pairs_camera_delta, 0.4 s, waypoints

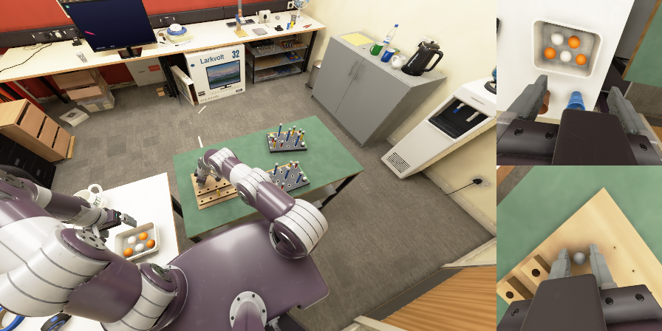R -283 98 1031, -32 48 82, 15 -83 54, 32. L -514 253 684, 0 55 83, 92 -32 21, 94. Base. Camera 1701, 0 -55 -83

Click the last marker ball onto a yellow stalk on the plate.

R: position x=+0 y=+0 z=+0 rotation rx=-0.1 ry=+0.1 rz=-0.1 grip=-32 | L: position x=+0 y=+0 z=+0 rotation rx=-0.1 ry=+0.0 rz=+0.0 | base forward=+0 left=+0 turn_left=+0.0
